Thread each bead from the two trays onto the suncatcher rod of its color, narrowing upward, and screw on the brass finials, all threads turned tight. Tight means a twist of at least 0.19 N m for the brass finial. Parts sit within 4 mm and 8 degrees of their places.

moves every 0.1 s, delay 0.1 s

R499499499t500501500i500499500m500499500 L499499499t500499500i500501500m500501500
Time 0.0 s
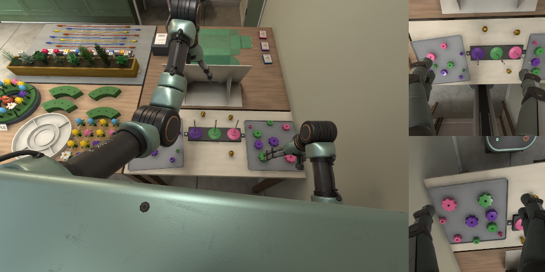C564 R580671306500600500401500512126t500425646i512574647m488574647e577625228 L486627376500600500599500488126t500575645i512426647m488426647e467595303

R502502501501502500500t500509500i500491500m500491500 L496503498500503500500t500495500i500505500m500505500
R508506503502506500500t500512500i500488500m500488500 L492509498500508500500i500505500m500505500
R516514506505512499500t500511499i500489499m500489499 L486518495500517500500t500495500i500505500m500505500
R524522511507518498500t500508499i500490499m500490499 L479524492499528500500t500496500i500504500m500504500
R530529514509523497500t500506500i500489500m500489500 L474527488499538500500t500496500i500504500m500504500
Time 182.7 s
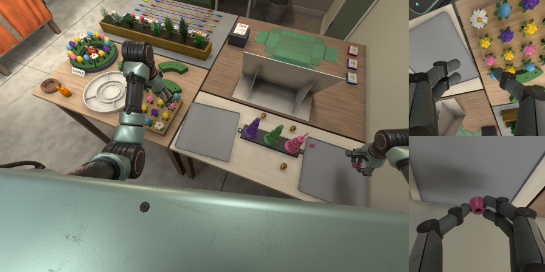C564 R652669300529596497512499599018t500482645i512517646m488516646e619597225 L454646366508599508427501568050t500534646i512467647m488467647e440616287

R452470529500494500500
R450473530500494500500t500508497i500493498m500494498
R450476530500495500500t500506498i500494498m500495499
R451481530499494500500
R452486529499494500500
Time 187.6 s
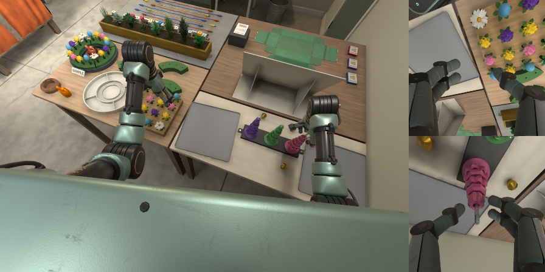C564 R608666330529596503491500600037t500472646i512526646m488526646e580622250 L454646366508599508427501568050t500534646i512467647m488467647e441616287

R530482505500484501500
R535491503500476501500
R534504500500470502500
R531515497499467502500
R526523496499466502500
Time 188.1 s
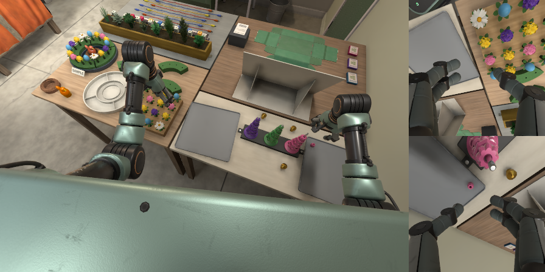C564 R624663332524596513452500588040t500471646i512528646m488528646e596615247 L454646366508599508427501568050t500534646i512467647m488467647e440616287

R520528497499466502500
R516531497499466501500
R513532498499467501500
R509531499498469501500
R505526500498472500500
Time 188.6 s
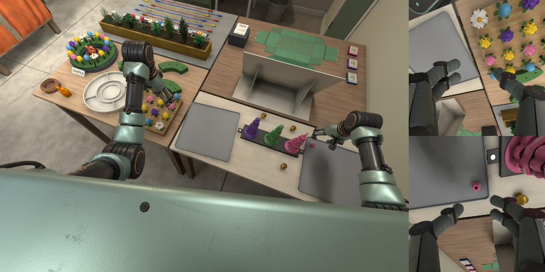C564 R634680332509597521410499544040t500471646i512528646m488528646e603611244 L454646366508599508427501568050t500534646i512467647m488467647e440616287

R501519501499478500500
R500512500500485500500
R499506499500490500500
R499502499
hold
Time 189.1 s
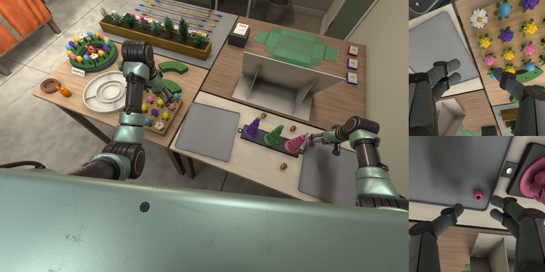C564 R635688332502598521401499514040t500471646i512528646m488528646e602611249 L454646366508599508427501568050t500534646i512467647m488467647e440616287

hold
R499498499
R499500499500499499500t500505500i500496500m500497500
R499507498500495499500m500496500
R499515499500492499500t500505500i500496500
R499517499500493500500t500505500i500496500m500496500
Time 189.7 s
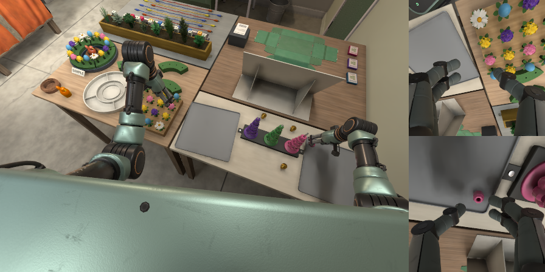C564 R635691332502598521400500509033t500475646i512525646m488525646e601611250 L454646366508599508427501568050t500534646i512467647m488467647e440616287

R499514499500496500500t500505500i500496500m500496500
R499509499t500505500i500496500m500496500
R499504499t500505500i500496500m500496500
Rt500505500i500496500m500496500
Rt500505500i500496500m500496500
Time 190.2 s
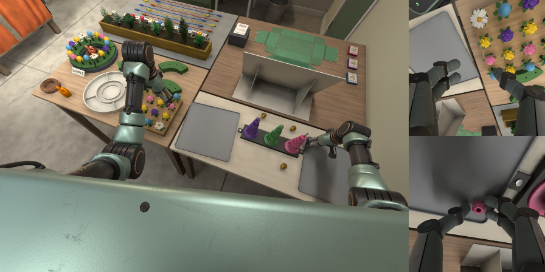C564 R634697332501598521400500504020t500482646i512519646m488520646e599612253 L454646366508599508427501568050t500534646i512467647m488467647e440616287

Rt500505500i500496500m500496500
Rt500505500i500496500m500496500
Rt500500499i500499500m500501500
Rt500504498i500498499m500498499
R499498499t500508496i500495498m500495498
